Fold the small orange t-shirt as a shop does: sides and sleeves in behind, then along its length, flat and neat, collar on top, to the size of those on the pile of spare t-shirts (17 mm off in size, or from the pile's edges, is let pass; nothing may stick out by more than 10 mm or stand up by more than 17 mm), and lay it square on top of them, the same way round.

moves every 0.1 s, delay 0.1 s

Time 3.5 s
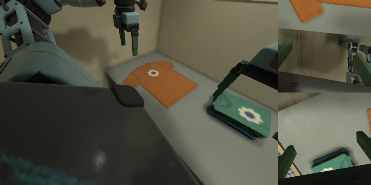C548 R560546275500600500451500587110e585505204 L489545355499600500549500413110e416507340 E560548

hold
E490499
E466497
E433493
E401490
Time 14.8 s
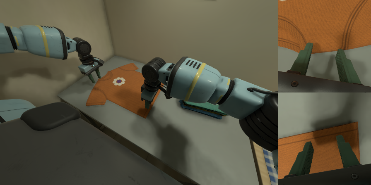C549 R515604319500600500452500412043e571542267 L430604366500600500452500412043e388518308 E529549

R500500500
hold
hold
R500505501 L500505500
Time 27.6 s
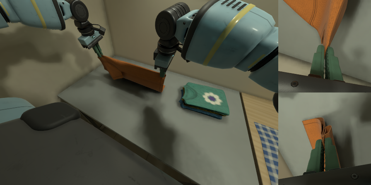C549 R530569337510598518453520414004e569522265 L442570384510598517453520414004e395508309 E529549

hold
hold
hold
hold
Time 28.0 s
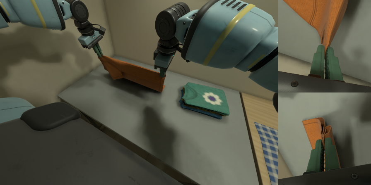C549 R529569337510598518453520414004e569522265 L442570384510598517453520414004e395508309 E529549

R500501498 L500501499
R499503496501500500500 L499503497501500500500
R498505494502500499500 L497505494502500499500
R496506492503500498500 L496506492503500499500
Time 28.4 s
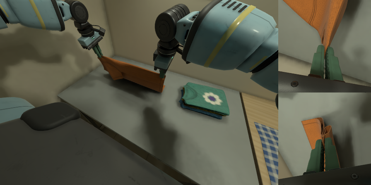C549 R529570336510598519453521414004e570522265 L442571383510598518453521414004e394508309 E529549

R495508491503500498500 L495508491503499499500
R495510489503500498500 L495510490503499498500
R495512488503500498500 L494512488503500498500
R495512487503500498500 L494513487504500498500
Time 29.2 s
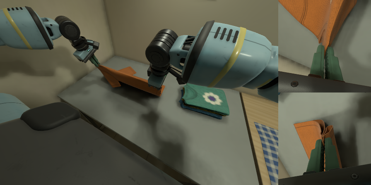C549 R525579326515595528455532417004e577524263 L437581373515595528455532417004e379519300 E529549

R495514487502500499500e503501499 L494514488502500499500
R495513488502500499500e502500499 L494514489503500498500
R495514488502500499500e501502500 L494515488503500498500
R494513488502500498500e500505501 L494514488502500499500
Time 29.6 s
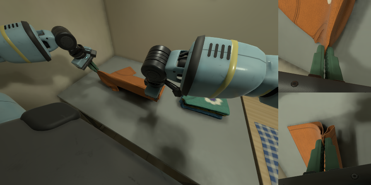C549 R522585321517593532455536418004e578524263 L435586367518593532456537418004e372530295 E529549

R494514488502500498500e499506502 L495514488502500499500e492546488
R494514488503500499500e499504501 L495515488503500499500e495555486
R494514487502500499500e498503501 L494515488
R495513487502500499500 L493514488502500499500
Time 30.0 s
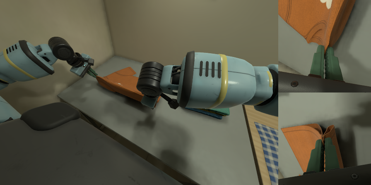C549 R520591315519591536456540420004e578526263 L433593362520591536456541420004e368551289 E529549

R494513487502500499500 L494513487502500499500
R494512487502500499500 L494513487502499499500
R494512486501500499500 L493512487
R494511486501500499500 L492511486501500500500
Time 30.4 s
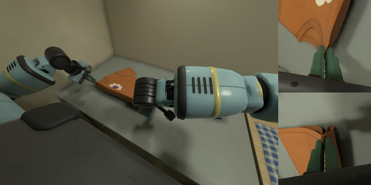C549 R518596310520590538457543421004e577528264 L430597357521590538457543421004e368566282 E529549

R494511485501500499500 L492511485502500500500
R493510485501500499500 L493511485
R492510485 L493510485501500499500
R493509485501500499500 L493509486
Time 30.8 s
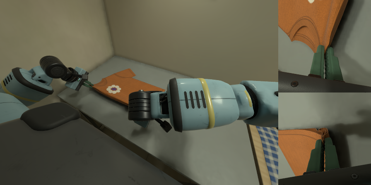C549 R514601303522589540457545422004e575530265 L427603350522589540457545422004e368575273 E529549

R494509484 L493509485501500500500
R493509484501500500500e494501502 L493509485
R493508485501500500500 L493509485501500500500
R494507487 L493507487
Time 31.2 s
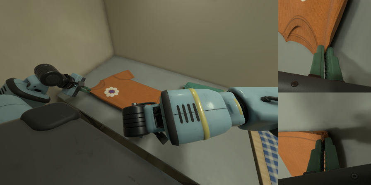C549 R511605296522588541458547422004e572532266 L424606343522588541458547422004e368581263 E529549

R495506488500500499500 L495506489
R496505490 L496505491
R497503493 L497504493
R498502495 L497502495
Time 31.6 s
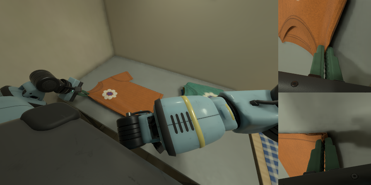C549 R509608292523588542458548423004e569533267 L422609339523588541458547423004e368584256 E529549

R499501497 L498501497
L500501499
hold
R500500500 L500500500501500499500
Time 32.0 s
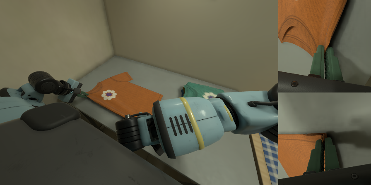C549 R509608291523588542458547423004e568534267 L421609337522588541458547423004e369585254 E529549

hold
L500500500500500500500
R500500500501500500500
hold
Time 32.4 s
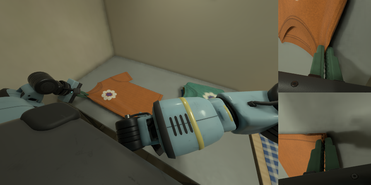C549 R509608291523588542458548423004e568534267 L421609338523588542458548423004e369585253 E529549

hold
R500499499500500500522 L499499499500500500521
R499498498 L499498499
L499499499
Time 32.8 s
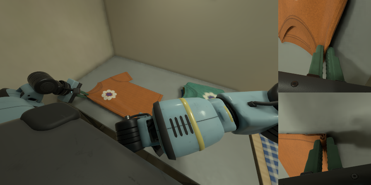C549 R509608290523588542458548423010e568534267 L421609337523588542458548423007e369585253 E529549

hold
hold
hold
hold
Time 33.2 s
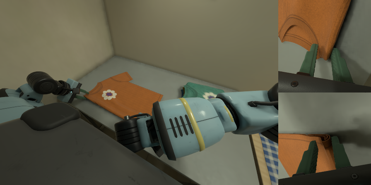C549 R508608290523588542458548423026e568533267 L421609337523588542458548423025e369585253 E529549

hold
R497498494499500500503 L497497494499500501503
R494495489498500501507 L494495488499500501507
R494492490498500501500 L495492489498500501500
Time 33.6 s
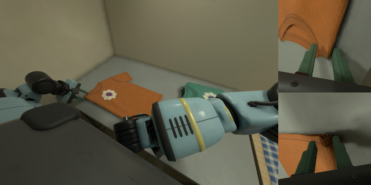C549 R508607289523588542458547423029e568533267 L420608336523588541458547423029e368585252 E529549

R497490494497500502505 L497490494496500502505
R499487498495500503500 L499487499495500503500
R500485500494500503500 L500485500495500503500
R500490500 L500490499496500502500
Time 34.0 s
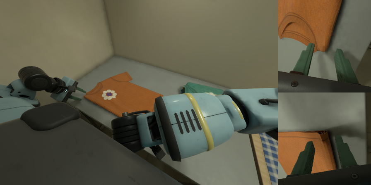C549 R506603286520591537457542420038e569532267 L419604333520591537456542420037e367582254 E529549

R500496500 L500496500
hold
hold
R503497506498500501500 L503497505499500501500
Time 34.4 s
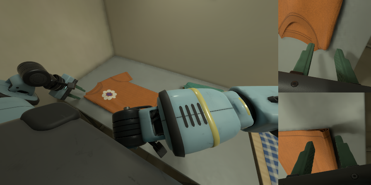C549 R506600286519592534456539419038e571531266 L419601333518592534456539419037e366580257 E529549

R506494512496500502504 L506493511497500501504
R510491519495500503500 L511490518495500502500
R512489523494500504500e514497495 L514489523493500504506
R514490526493500504500e513497495 L516490525493500504500
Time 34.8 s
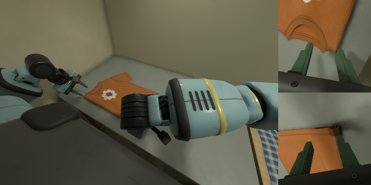C549 R509597292516595529455533417042e575531265 L423598339516594529455533417043e365574266 E529549

R514492527493500504500 L516491525493500504500
R514495526493500504500 L516494526493501503500
R514499525493500504500 L515498526493500503500
R514501526494500504500 L514500526493500503500
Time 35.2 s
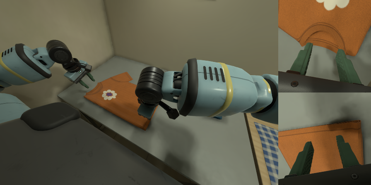C549 R515594304510598518453520414042e580531263 L429596350510598518453520414043e367552286 E529549

R514504526494500503500 L514502526494500503500
R514507525494500503500 L514506526494500503500e536451533
R514509525494500503500 L515510526494500503500e539468532
R513512525494500503500 L515512525494500503500
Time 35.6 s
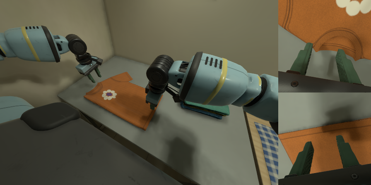C549 R522596315504600508452509412042e580535264 L435598362504600508453509412043e379524301 E529549

R512514524495500503500 L515513524495501502500
R510512518497500502500 L512512519496501502500
R507509513498500501500 L508510513498500501500
R504505507 L504505507
